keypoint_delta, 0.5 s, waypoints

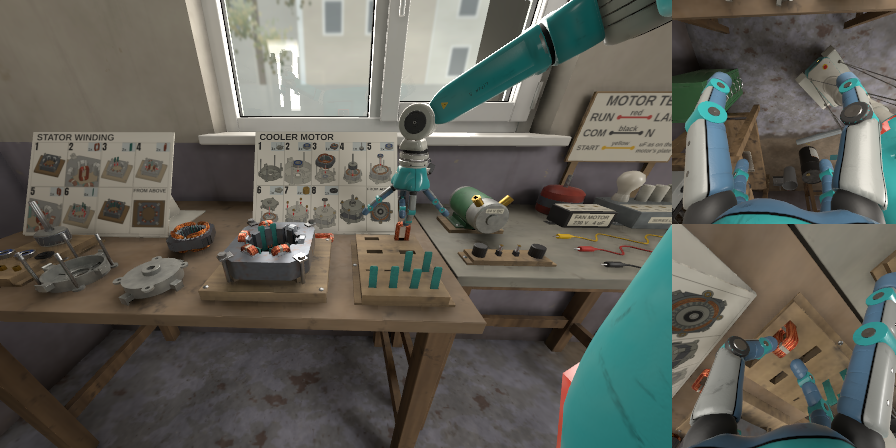R 168 229 500, 0 100 0, -3 0 -100, 25, tips 0 -19 123, 97 0 108, 0 19 123, -96 0 108. L -382 -128 88, 0 100 0, 75 0 66, 126, tips 0 73 123, 73 0 123, 0 -73 123, -73 0 123. Head -41 26. Camera 291, 0 44 90, 100 0 0

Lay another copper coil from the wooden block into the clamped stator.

R500512500500500476501500525t500510500i501500500m500489499r500500500 L500500500500500500500500500
